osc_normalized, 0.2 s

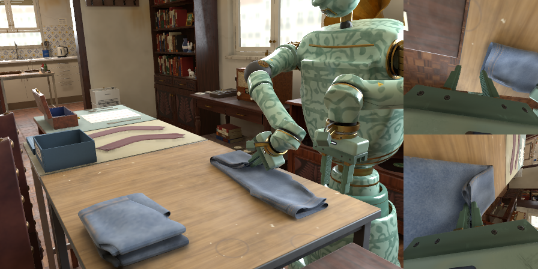R 467 -55 35, -2 -78 -62, 0 -62 78, 6. L 524 308 100, -1 -7 -100, 0 -100 7, 44. Base. Camera 1180 803 443, -50 -82 -27, -85 53 -4

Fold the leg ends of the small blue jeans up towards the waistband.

[0.007, 0.009, -0.008, 0.000, 0.000, 0.000, 0.87, 0.000, 0.000, 0.000, 0.000, 0.000, 0.000, 0.20, 0.000, 0.000, 0.000]
